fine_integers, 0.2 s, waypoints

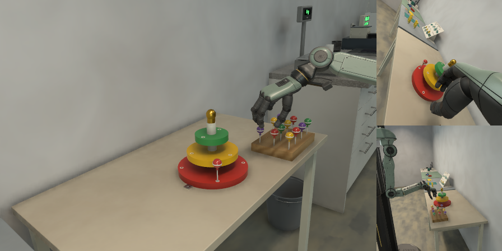R 427 256 169, 20 10 -97, 45 87 18, 41, tips 19 26 149, 31 86 150, 8 86 150, -14 48 80. Camera -224 1068 547, 76 -55 -35, -60 -80 -6
42673,25608,16863,7135,28696,2158,4113,1933,2614,14865,3062,8646,15045,844,8629,14988,-1357,4821,7967

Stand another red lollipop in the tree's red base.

43163,22028,16508,7825,29183,2907,4113,1946,2649,14864,3059,8652,15043,841,8585,14985,-1357,4847,7920
